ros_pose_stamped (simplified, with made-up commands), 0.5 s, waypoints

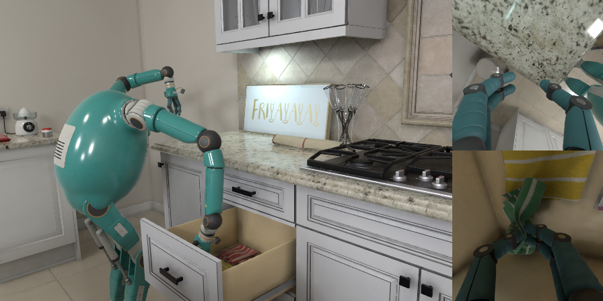R 131 -468 513, -15 43 -89, 0 -90 -44, 0, tips 0 -15 145, 12 2 145, -12 2 146. L 453 198 1067, 7 -13 -99, -82 -58 2, 40, tips 0 29 145, 12 -28 147, -12 -28 146. Base. Camera -569 -1666 1242, 58 79 -19, 80 -60 -3
right_pose: {position: {x: 0.1313, y: -0.4679, z: 0.5128}, orientation: {x: -0.972, y: -0.017, z: 0.075, w: 0.224}}
right_gripper: {position: 0.0000}
right_thumb: {thumb_x: 0.0000, thumb_y: -0.0147, thumb_z: 0.1448}
right_index: {index_x: 0.0115, index_y: 0.0020, index_z: 0.1451}
right_middle: {middle_x: -0.0115, middle_y: 0.0019, middle_z: 0.1458}
left_pose: {position: {x: 0.4532, y: 0.1978, z: 1.0674}, orientation: {x: 0.886, y: -0.457, z: 0.061, w: 0.042}}
left_gripper: {position: 0.0401}
left_thumb: {thumb_x: 0.0000, thumb_y: 0.0291, thumb_z: 0.1455}
left_index: {index_x: 0.0115, index_y: -0.0280, index_z: 0.1465}
left_middle: {middle_x: -0.0115, middle_y: -0.0281, middle_z: 0.1464}
base: {forward: 0.0000, left: 0.0000, turn_left: 0.000}

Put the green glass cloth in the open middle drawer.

right_pose: {position: {x: 0.1208, y: -0.4864, z: 0.4821}, orientation: {x: -0.981, y: -0.023, z: 0.037, w: 0.190}}
right_thumb: {thumb_x: 0.0000, thumb_y: 0.0059, thumb_z: 0.1349}
right_index: {index_x: 0.0115, index_y: -0.0117, index_z: 0.1378}
right_middle: {middle_x: -0.0115, middle_y: -0.0119, middle_z: 0.1388}
left_pose: {position: {x: 0.4532, y: 0.1979, z: 1.0673}, orientation: {x: 0.886, y: -0.457, z: 0.060, w: 0.042}}
left_thumb: {thumb_x: 0.0000, thumb_y: 0.0293, thumb_z: 0.1455}
left_index: {index_x: 0.0115, index_y: -0.0275, index_z: 0.1464}
left_middle: {middle_x: -0.0115, middle_y: -0.0282, middle_z: 0.1463}
base: {forward: -0.0001, left: -0.0001, turn_left: 0.000}
